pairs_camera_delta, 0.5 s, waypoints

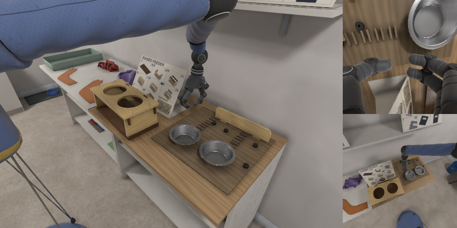R 108 -44 1040, -8 85 53, -84 23 -49, 30, tips 0 -27 158, 15 25 160, -15 25 160. Base. Camera 685, 0 -83 -56

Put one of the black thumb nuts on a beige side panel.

position x=+104 y=+33 z=-12 rotation rx=+3.3 ry=-29.4 rz=-21.6 grip=+1 thumb thumb_x=+0 thumb_y=-1 thumb_z=+0 index index_x=+0 index_y=+0 index_z=+0 middle middle_x=+0 middle_y=+0 middle_z=+0 | base forward=+0 left=+0 turn_left=+0.0
